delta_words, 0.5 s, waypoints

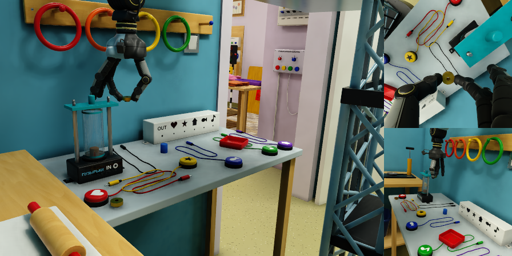R -191 146 955, -1 100 0, -100 -1 3, 23, tips 0 -24 175, 30 95 177, 0 23 178, -30 95 177. Camera 370, 1 25 97, 100 -3 0

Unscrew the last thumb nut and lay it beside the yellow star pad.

R right 77 down 151 away 22 cw 30 close 14t500514495i500500500m500477491r500500500
